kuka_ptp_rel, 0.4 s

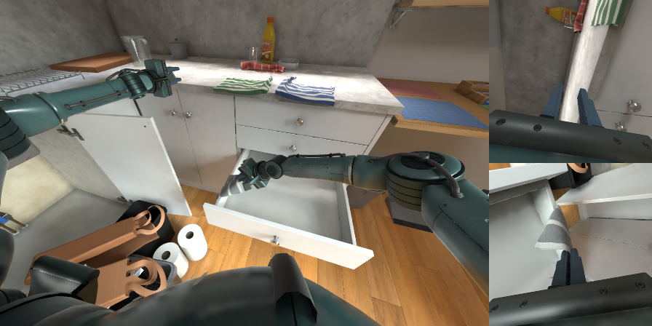R joints 82 5 -116 68 103 -17 -111, 548 132 652, 27 67 -69, 11 69 71, 3. L joints 98 56 -102 66 27 -4 -22, 744 422 973, 99 -10 -8, -8 2 -100, 26. Torso joints 207. Base. Head 12 42. Camera 111 17 1142, 73 15 -67, 21 -98 0

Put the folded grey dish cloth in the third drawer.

R: PTP_REL {A1 3.24, A2 4.60, A3 0.44, A4 5.22, A5 2.50, A6 -3.71, A7 -1.82}
R: GRIP(0.3)
L: PTP_REL {A1 0.22, A2 -0.01, A3 -0.24, A4 0.00, A5 0.12, A6 0.02, A7 0.02}
